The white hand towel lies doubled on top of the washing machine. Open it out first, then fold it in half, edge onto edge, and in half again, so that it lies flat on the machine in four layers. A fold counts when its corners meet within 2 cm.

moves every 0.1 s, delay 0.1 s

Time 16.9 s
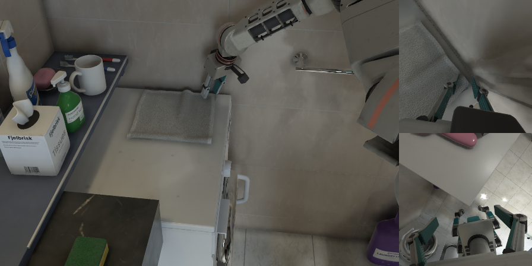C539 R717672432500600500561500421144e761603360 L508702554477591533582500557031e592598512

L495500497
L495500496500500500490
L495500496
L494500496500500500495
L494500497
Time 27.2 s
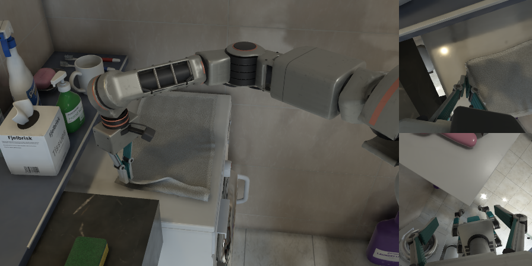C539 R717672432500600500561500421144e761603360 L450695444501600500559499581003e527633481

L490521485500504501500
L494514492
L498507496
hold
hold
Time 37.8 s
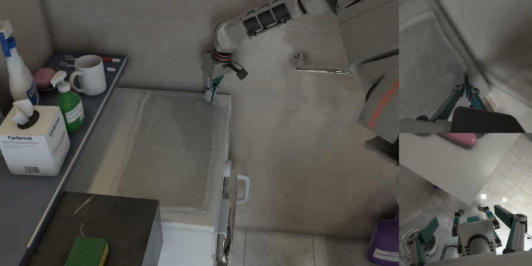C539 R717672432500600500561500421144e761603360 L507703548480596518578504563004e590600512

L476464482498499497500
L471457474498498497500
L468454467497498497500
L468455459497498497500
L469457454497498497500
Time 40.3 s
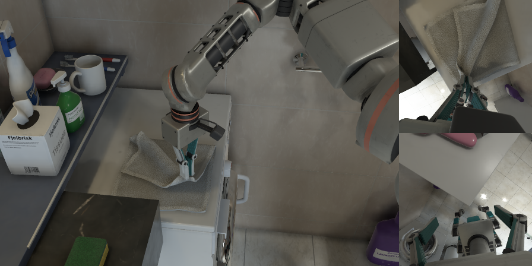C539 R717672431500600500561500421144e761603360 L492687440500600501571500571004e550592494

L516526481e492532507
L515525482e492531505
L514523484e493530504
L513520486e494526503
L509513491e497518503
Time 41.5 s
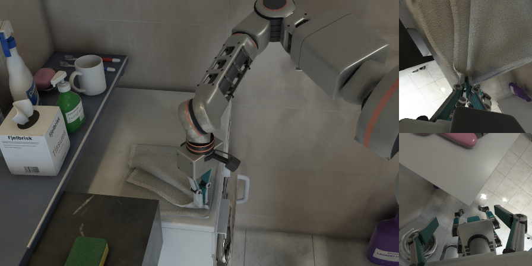C539 R717672432500600500561500421144e761603360 L499700431500600500571500571004e545610497

L501499499500500500536
L501498498
L502498496e500507502
L502496494e499511502
L502491495e500511502
L499483497e501507502
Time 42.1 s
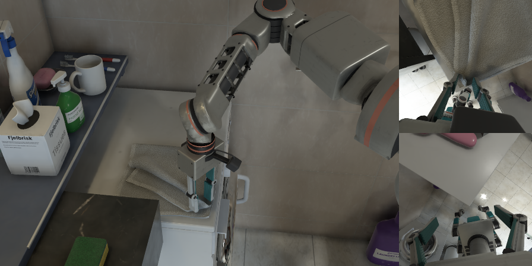C539 R717672431500600500561500421144e760603360 L500699430500600500571500571040e545611498

L492474502500498500500e502506502
L483469508500495500497e501512503
L467476516500490500500e497519501
L454489523500486499495e491523497
L445501528500484499500e486522492
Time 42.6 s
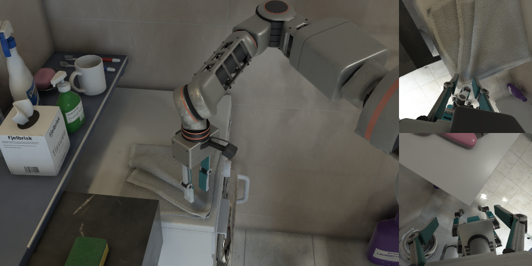C539 R717672432500600500561500421144e760603360 L495690431499600500567501574037e545615499

L442506531501484500500
L441507531501483501500
L441507531501483501497
L444508529500484501500
L449507527500486501500
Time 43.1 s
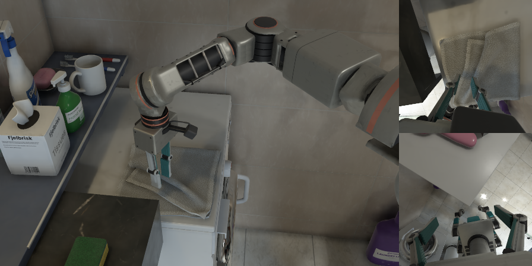C539 R717672431500600500561500421144e761603360 L472691443501600500548500588032e539624494

L459505522501489501500
L470504516501491501500
L482503509
hold
hold
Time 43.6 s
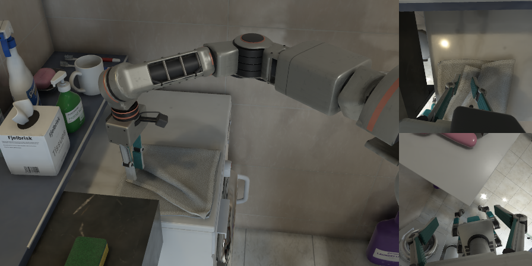C539 R717672431500600500561500421144e761603360 L456693451501600499533500594032e531631487

hold
L500500501
hold
hold
L499504500500502500500
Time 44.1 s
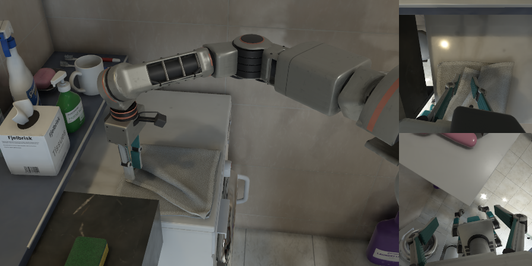C539 R717672432500600500561500421144e761603360 L455693452500600500533500594032e531631487

L498509501500504500500
L498515502500506501500
L498518502500506501500
L498517502500505501500
L499515501
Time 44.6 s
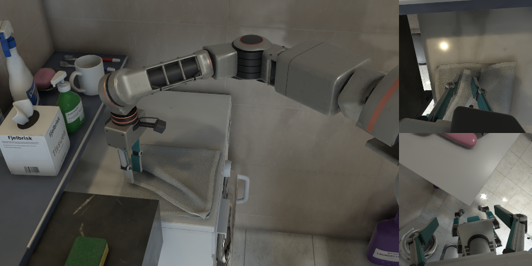C539 R717672432500600500561500421144e761603360 L454698452500600500539500592032e531632487

L499513500500502500500
L500511500
hold
L500504501500500500491
L501501502
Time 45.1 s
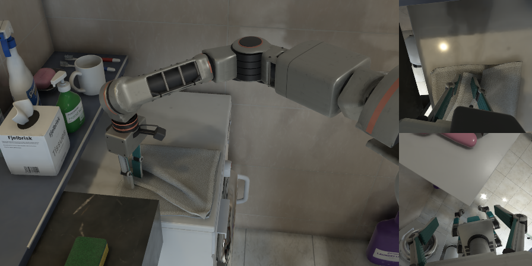C539 R717672432500600500561500421144e761603360 L454702452500600500541500591032e531633487

L501501503500500500483
L502500504
L502500504500500500492
L502500505500500500492
L502500505
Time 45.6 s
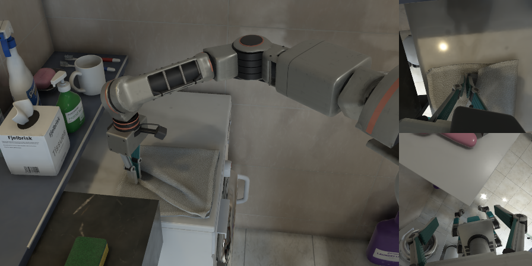C539 R717672432500600500561500421144e761603360 L455702454500600500541500591006e532632487

L502501505
L502501505
hold
hold
hold
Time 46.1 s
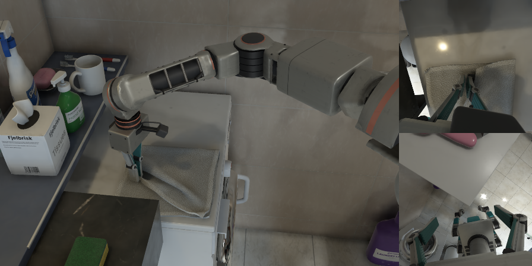C539 R717672432500600500561500421144e761603360 L455703455500600500541500591006e533631489

hold
L499494497500498500500
L497488493500496500500
L493479484500492500500
L490476475500489500500
L485480463500486500500e480509475
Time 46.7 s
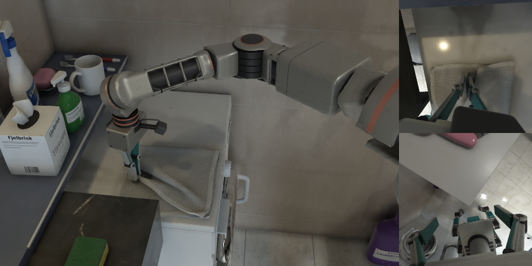C539 R717672432500600500561500421144e761603360 L454698453500600500536500593006e532631488

L482489456500485500500
L482502457500487500500
L484512464501489500500
L489518475
L493518483
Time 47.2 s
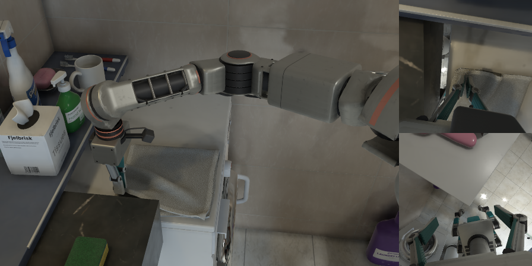C539 R717672431500600500561500421144e761603360 L448697437500600500518500598006e523636476

L496513491
hold
hold
L500500499499499500500
hold
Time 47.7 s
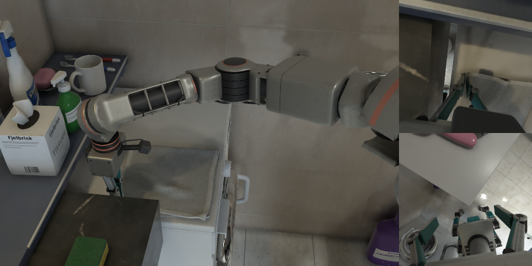C539 R717672432500600500561500421144e761603360 L446701433500600501517499599006e521639472

hold
hold
L500499499500500500534
L500498499
L500498497
L500496495
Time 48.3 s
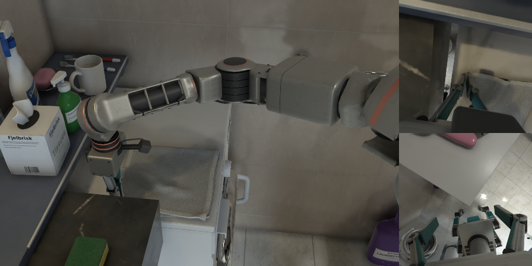C539 R717672432500600500561500421144e761603360 L446700433500600500516500599013e521639472

L500491495
L501482497500501500500
L505472499500504500500
L510467500500508500500
L517474500500514500500
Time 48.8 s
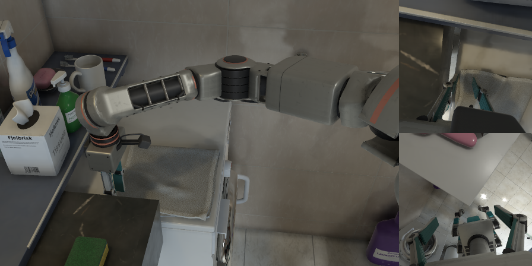C539 R717672432500600500561500421144e761603360 L447694432500600500518500598040e521637472

L523485500500519500500
L527496501500522500500
L529500501500523500500
L529502501500523499500
L529502501500523499500
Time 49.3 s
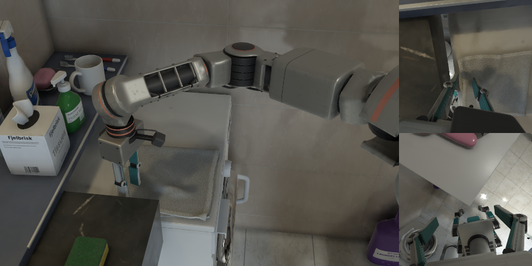C539 R717672432500600500561500421144e761603360 L457689432499600500544500590040e525633479

L529502501500523499500
L529502502500523499500
L529502502499523499500
L529502501499522499500
L528502501499522500500
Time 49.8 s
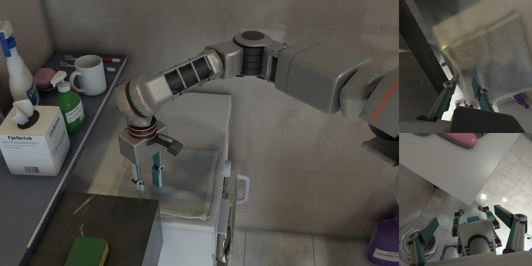C539 R717672431500600500561500421144e761603360 L469690433499600500571500570040e532629487

L528502501500522500497
L528502501500523500500
L529502501500523499500
L529502501500523499500
L529502502500523499500
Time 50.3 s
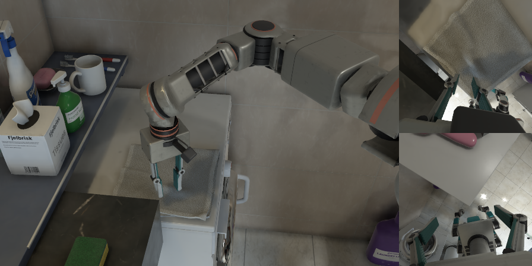C539 R717672432500600500561500421144e761603360 L481691433499600500590501544037e538625494

L529502501499523499500
L529502501499523499500
L529502501499523500500
L528502501500522500500
L527501501500521500500e515488509
